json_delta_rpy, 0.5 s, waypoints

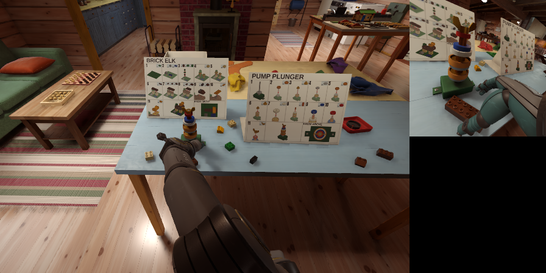R 499 170 838, 41 26 -87, 55 -84 1, 71, tips 13 -3 105, 20 82 106, 6 81 105. Base. Head -5 42. Camera 23 152 1344, 74 -7 -67, -9 -100 0

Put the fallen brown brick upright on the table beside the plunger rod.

{"arm": {"position": {"x": -48.8, "y": 50.0, "z": 71.7}, "rotation": {"roll": -6.0, "pitch": 7.3, "yaw": 17.6}, "grip": 0.92, "thumb": {"thumb_x": 0.1, "thumb_y": -1.1, "thumb_z": -0.1}, "index": {"index_x": -0.1, "index_y": 1.0, "index_z": -0.1}, "middle": {"middle_x": -0.1, "middle_y": 1.4, "middle_z": -0.1}}, "head": {"pan": 0.0, "tilt": 0.1}}
